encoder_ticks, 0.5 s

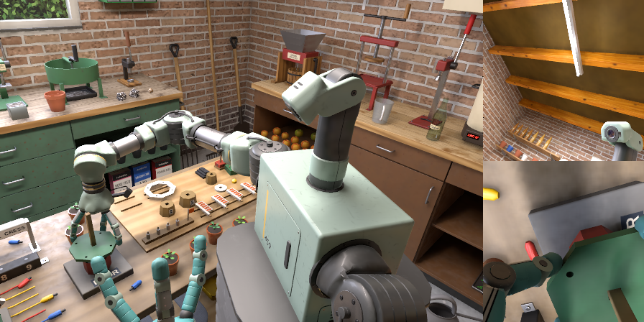R joints 84 65 -92 93 -120 96 107, 485 -419 108, 1 5 -100, 31 95 5, 90, tips 0 -10 146, 65 36 148, -65 36 148. L joints 15 22 -10 135 -30 34 -88, 340 115 475, 5 -56 82, -6 82 57, 142, tips 0 82 147, 71 -41 147, -71 -41 147. Torso joints 399. Base. Camera 340 469 813, -27 -84 -48, -96 28 5
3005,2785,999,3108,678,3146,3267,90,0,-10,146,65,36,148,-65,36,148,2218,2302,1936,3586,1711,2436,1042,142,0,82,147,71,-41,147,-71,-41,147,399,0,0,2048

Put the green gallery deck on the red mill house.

2959,2778,1004,3096,678,3097,3284,76,0,-5,144,49,30,151,-49,30,151,2217,2302,1937,3586,1711,2437,1041,142,0,82,147,71,-41,147,-71,-41,147,399,0,0,2048
